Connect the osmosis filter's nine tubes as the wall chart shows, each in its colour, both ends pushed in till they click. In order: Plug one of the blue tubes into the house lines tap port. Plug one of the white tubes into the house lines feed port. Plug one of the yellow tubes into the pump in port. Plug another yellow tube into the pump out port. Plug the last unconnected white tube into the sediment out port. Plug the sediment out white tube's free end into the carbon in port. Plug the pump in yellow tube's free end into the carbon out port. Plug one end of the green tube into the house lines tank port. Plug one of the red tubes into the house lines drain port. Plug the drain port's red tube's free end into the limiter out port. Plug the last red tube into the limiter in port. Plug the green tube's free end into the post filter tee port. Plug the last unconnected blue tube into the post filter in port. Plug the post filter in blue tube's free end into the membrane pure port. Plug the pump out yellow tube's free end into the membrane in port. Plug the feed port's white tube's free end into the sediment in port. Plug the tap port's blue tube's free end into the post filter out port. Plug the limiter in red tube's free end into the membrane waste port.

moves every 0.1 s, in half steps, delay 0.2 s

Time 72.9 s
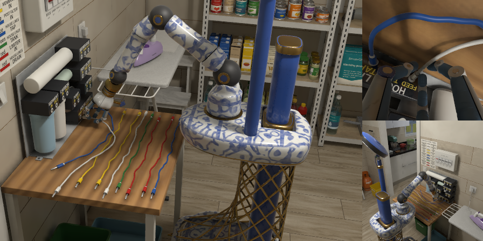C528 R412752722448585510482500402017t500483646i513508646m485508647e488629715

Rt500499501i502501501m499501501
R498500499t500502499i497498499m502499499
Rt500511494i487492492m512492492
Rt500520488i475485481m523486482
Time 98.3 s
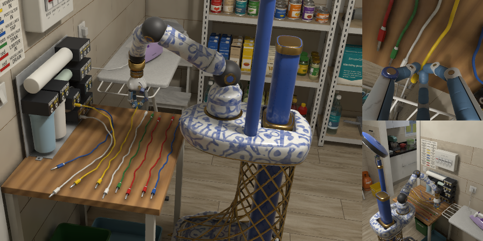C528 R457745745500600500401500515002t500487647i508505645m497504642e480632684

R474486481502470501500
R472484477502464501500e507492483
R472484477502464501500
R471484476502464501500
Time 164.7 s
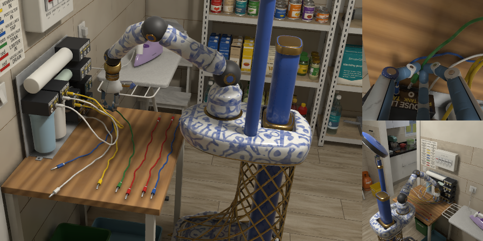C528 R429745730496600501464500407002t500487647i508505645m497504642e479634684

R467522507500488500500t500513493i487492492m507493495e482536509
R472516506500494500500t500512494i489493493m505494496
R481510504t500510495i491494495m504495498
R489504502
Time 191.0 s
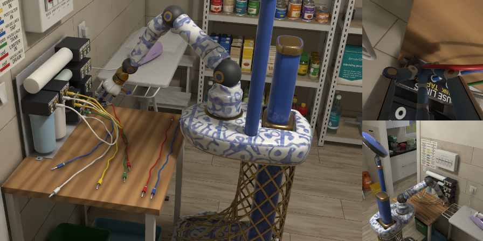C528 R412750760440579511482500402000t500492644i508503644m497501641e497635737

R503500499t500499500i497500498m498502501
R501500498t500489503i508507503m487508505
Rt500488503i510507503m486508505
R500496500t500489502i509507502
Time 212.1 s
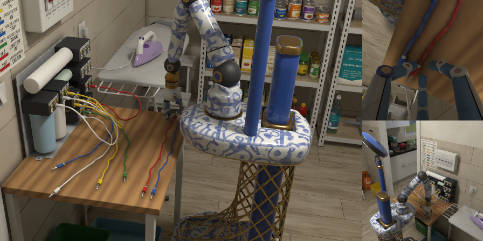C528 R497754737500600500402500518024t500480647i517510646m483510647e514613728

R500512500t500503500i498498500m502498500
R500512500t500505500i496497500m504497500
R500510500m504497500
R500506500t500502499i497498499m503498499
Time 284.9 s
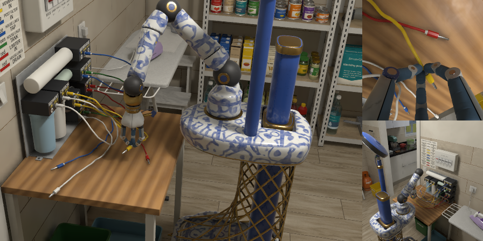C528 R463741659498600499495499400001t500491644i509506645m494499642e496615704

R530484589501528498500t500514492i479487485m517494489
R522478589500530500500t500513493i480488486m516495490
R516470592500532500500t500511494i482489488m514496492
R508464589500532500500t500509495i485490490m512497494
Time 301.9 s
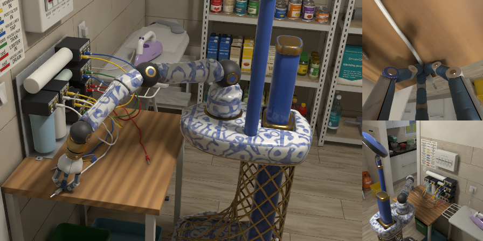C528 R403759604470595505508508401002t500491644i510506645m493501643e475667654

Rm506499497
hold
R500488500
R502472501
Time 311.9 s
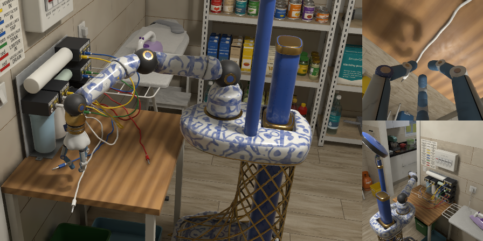C528 R416742610500600500600500505024t500480646i517510647m483510646e472660666

R502502501500500500500
hold
hold
R500510500500498500500
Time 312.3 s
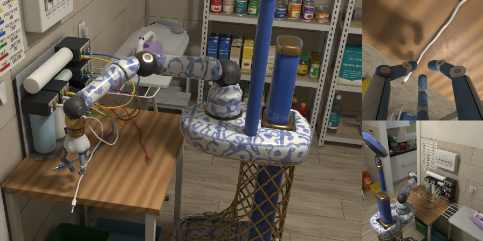C528 R416743610500600500600500503024t500480646i517510647m483510646e472660666

R501522498500496500500
R501532498500494500500
R503540499499494502500
R503536499
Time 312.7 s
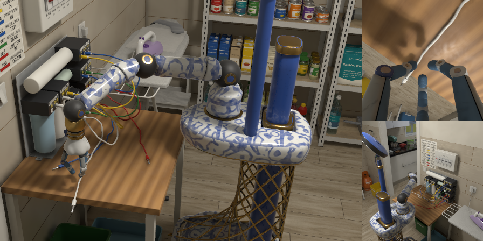C528 R416748610500600500600500506024t500480646i517510647m483510646e471663665

R502528501500498500500
R502524501
R500520500
R500514500
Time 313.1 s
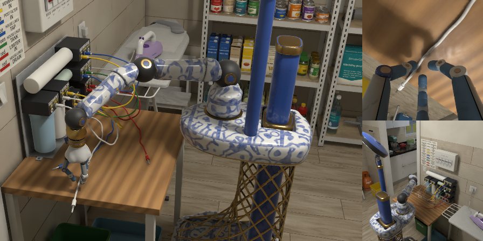C528 R416755610500600500600500508024t500480646i517510647m483510646e471667665

R500510500t500502500i497498500m502499500
R500510500t500504500i495497500m504498500
R501512498t500504500
Rt500501500i498499499m501500500
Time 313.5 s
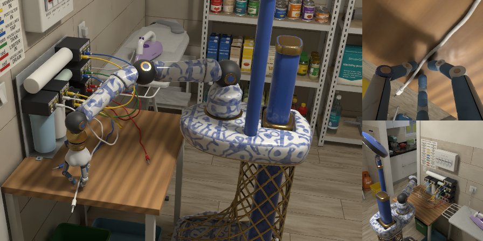C528 R416758610500600500600500508020t500482646i515509647m484509646e471669664

Rt500506498i492495496m507496497
Rt500511495i486492492m514492492
Rt500516492i480488487m520488487
Rt500515492i481489487m519489487
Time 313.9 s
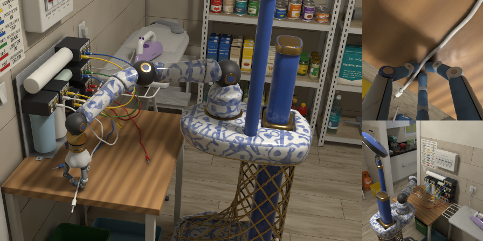C528 R416759610500600500600500508004t500488645i507504644m491505644e471669664

Rt500493504i504503505m493504505
Rt500499501i499500501m501500501
Rt500507496i489495493m511495493
Rt500518490i481490485m522488484
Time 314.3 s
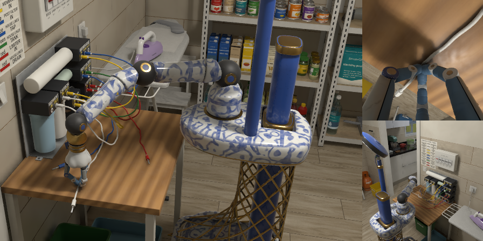C528 R416758610500600500600500508002t500488645i505502644m491504645e471669664

Rt500516491
Rm519491487
R501492503
R501480503
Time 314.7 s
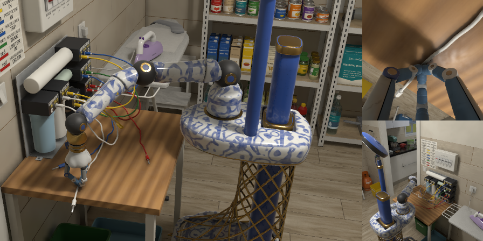C528 R416759610500600500600500508000t500492643i504502643m494502643e471669664

R501466506
R502456511m519491486
R506456521t500496503i504503504m497503503
R507466529t500499503i501501503m500502503
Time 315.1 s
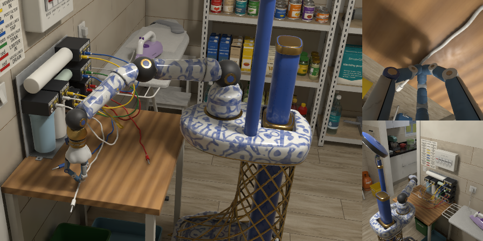C528 R417752611500600500600500508000t500492644i504502643m494502643e471664667

R510482543i500501503
R515498553t500504501i497499501m503499501
R516512556t500505500m504498500
R513516542t500503498i496498498m504498498
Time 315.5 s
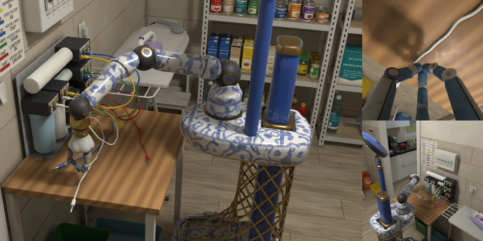C528 R419747620499600500600501508001t500491647i506504647m492504647e471656677

R505508518t500505497i493496496m507496496
Rt500505497
R500500500500500500500
R501498496t500503499i496498498m504498498
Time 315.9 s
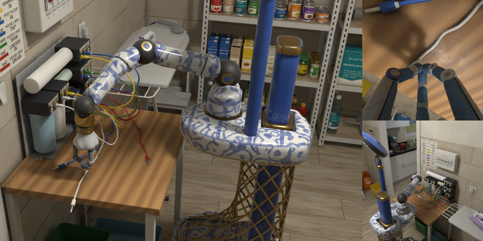C528 R421749625499600500600501508000t500492647i505503647m493503647e470655682

R499496490500502500500t500496500i503502499m497502499
R496492481t500490500i510506500m491506500
R493490471500504500500t500489500i511506500m490506500
R491488463500506500500
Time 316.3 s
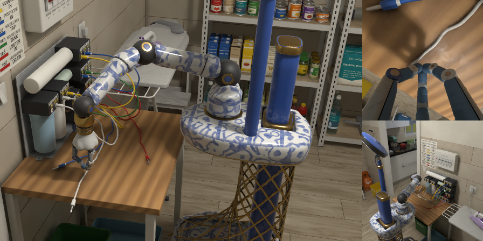C528 R420749623500600500600501507005t500488647i508505646m491505646e471655680

R490486460500506500500i505503500
R492486461500504500500
R492486461500504500500
R492484461500506500500
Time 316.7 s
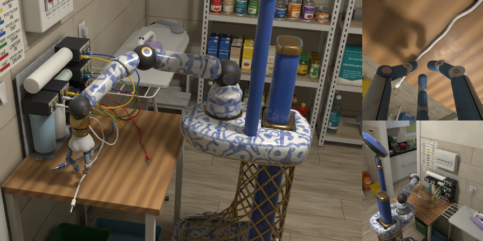C528 R418746615500600500600500503023t500480647i517510647m483510647e471658671

R492484466
R495486475499502502500
R497488486499502502500
R499492494
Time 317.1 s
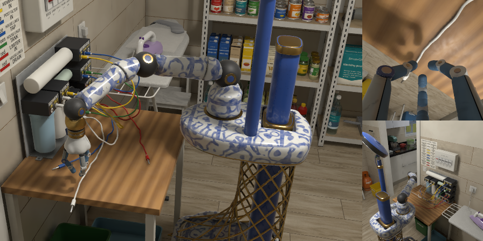C528 R417743607500600500600500500024t500480647i517510647m483510647e472661664

R499498497
hold
hold
R501500498501506503500
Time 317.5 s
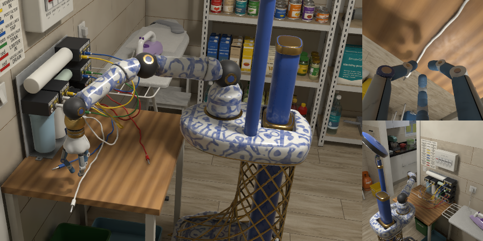C528 R417742606500600500600500499024t500480647i517510647m483510647e473661663

R502500497499512504500t500497500i503501500m497502500
R507500493498518506500
R509500489497524508500
R511500488496530509500i501501500
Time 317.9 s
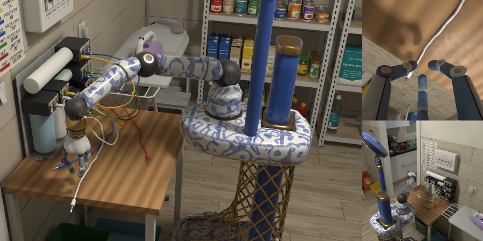C528 R417742605497600500600503491028t500478647i519511647m481511647e473659663

R512500486495532511500
R512502486495532511500
R510500485495532511500
R511500483495530511500
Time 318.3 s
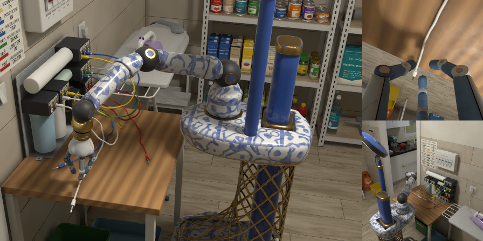C528 R419742602489599498594510467030t500477647i520511647m480512647e474654664

R512500486495532511500
R512500486495532511500
R510500485496532509500
R510500485496532509500
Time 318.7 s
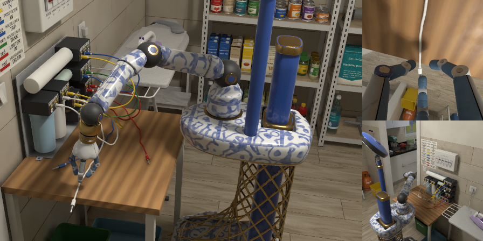C528 R421743599480598499582516445030t500477647i520511647m480512647e476649661

R511500483495530511500
R511500483495530511500
R510500485495532511500
R511500483496532509500
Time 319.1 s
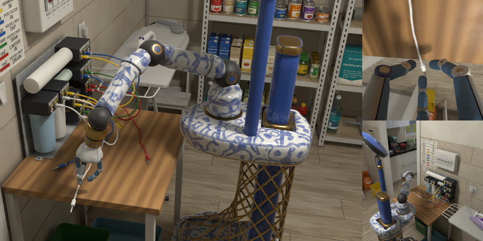C528 R423743595473596501565520426030t500477647i520511647m480512647e479646656

R510500485496528509500
R507500490497520508500
R505500496499512504500
R501500498501506503500
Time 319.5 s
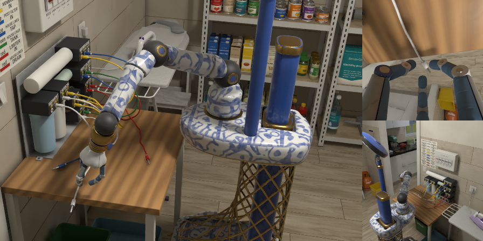C528 R425743592467594505547521414030t500477647i520511647m480512647e482645651

R501500498
hold
hold
R494506494t500499500i501501500
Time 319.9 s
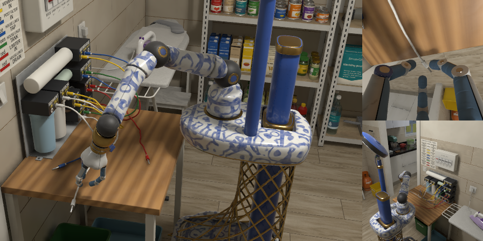C528 R426743592466594506544522413030t500477647i520511647m480512647e483645650

R487516487501500503500
R483528479501500506500
R477534473500500507500
R474536471499498509500
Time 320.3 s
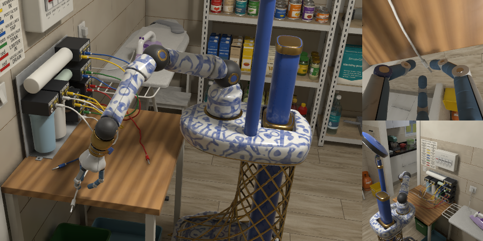C528 R423747589464593507543523413031t500476647i521512647m480512647e483650647

R476536472499498509500
R478534478
R481530485501500506500
R486528493
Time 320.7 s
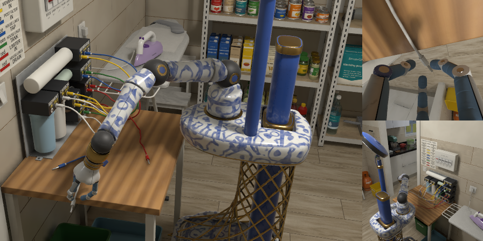C528 R418755584460592507543525413031t500476647i521512647m480512647e483661640

R488524499499498502500
R492518502
R494512501
R497506501
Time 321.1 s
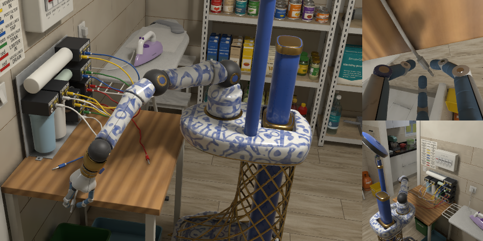C528 R415760583459591507543526413031t500476647i521512647m480512647e483668639

hold
hold
Rt500504500i497498500m503498500
Rt500506500i495497500m505497500
Rt500506500
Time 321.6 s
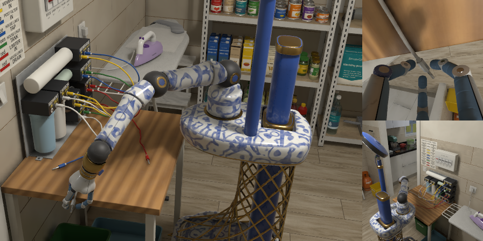C528 R414761583459591507543526413031t500477647i520512647m480512647e483668639

Rt500506500i495497500m505497500
Rt500506500i495497500m505497500
Rt500506499i499499499m505497499
Rt500500499m506497499
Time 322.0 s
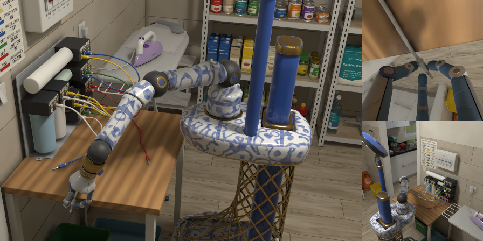C528 R414761583459591507543526413018t500484647i516510647m486508647e483668639

Rt500499499m505497500
Rm504497500
Rm505497500
Rt500507497i491495496m508496495
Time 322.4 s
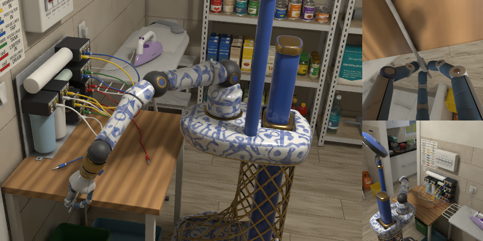C528 R414761583459591507543526413014t500484647i517510647m491505647e483668639

Rt500512494i485492492m513493490
Rt500509496i488493495m509495493
Rt500506497i491495495m507497495
R500498500i494495496m504497497
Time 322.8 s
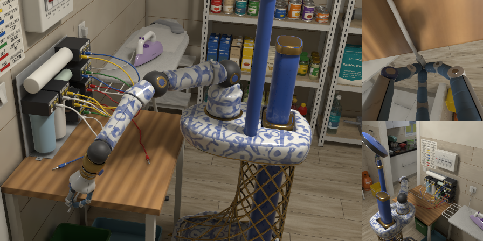C528 R414761583459591507543526413001t500489644i510507644m498502643e483668639

R501490503499500497500t500501500i500499500m501500500
R500480507499500494500t500497502i506503503m496502503
R502468516498500492500t500500502m499501503
R504464519499500487500t500502501
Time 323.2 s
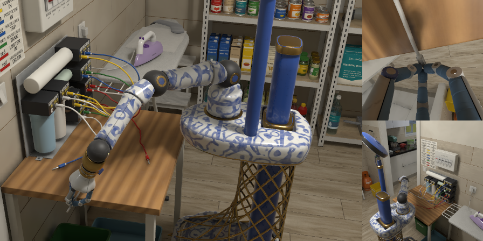C528 R415759584461592506543525413002t500489645i510506644m496502644e483667640

R508472532497500479500t500503501i502501501m502499501
R510486543496502473500t500504500
R511496553495502468500t500505500
R510500543496500473500t500506500
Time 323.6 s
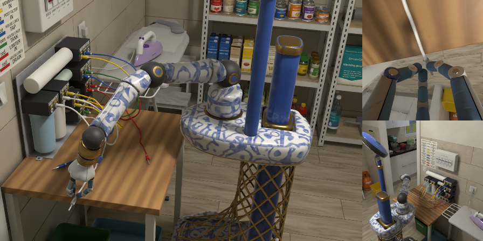C528 R416753590474596504546516413005t500490647i514509646m496503647e479661648

R506502521t500507496i492495496m509494494
Rt500505497i494496498m506495496
Rm505495497
Ri498499500
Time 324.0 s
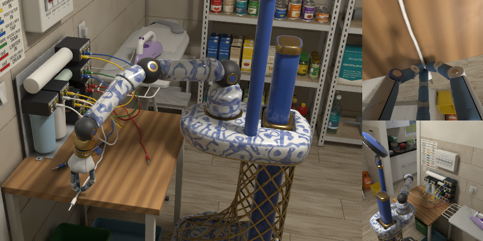C528 R418754596485599502547509412000t500493647i511506645m497505646e476662653

R501498503500494500500t500500499i499500500m501497498
R502498508501486498500t500493500i503502501m493502500
R501496513501478496500t500488500i506504501m487506500
R501496517502472494500t500489500i506504501m487506500
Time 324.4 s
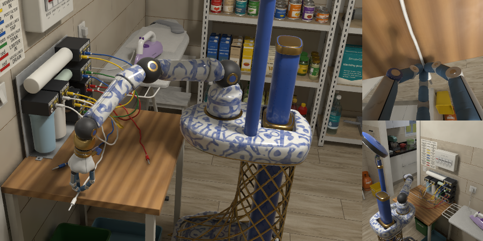C528 R418753596485599502552509415002t500491647i511506645m496504646e476661654

R501496520502468494500i505503501
R501496520502466494500
R502496518502468494500
R502496518502468494500
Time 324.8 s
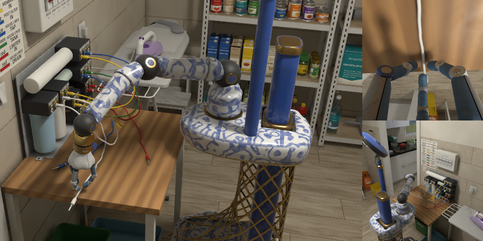C528 R419752600489599500571507430023t500480647i517510647m483510646e474660659

R502494518502466494500
R501496520504466493500
R502496518504468493500
R501496520502468494500
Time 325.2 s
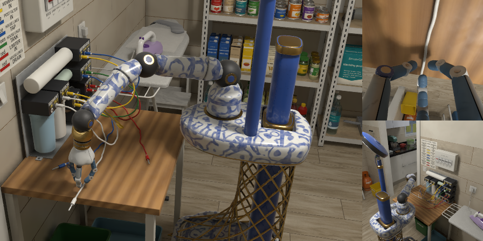C528 R419752604494600499587505451024t500480647i517510647m483510646e473660663

R501496520502468494500
R502496518502468494500
R500496514501474496500
R501496510502480497500
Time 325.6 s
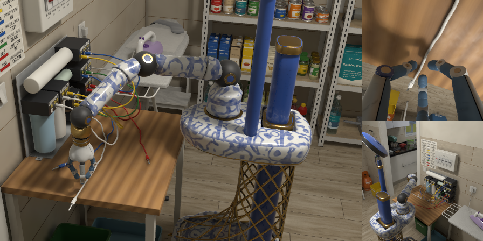C528 R420751609498600499597501474024t500480647i517510647m483510646e471661667

R501498506501488498500
hold
hold
hold
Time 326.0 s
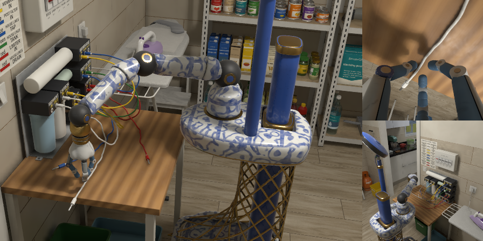C528 R420750610500600500599500484024t500480647i517510647m483510646e471661668

R507508500501500498500
R512516501
R510522499
R507526500500498500500
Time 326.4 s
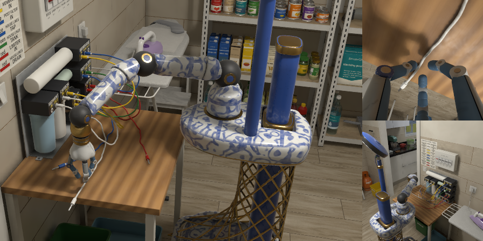C528 R421752610500600500599500484024t500480647i517510647m483510646e471661668

R504526501
R502524501
R500518500
R500514500
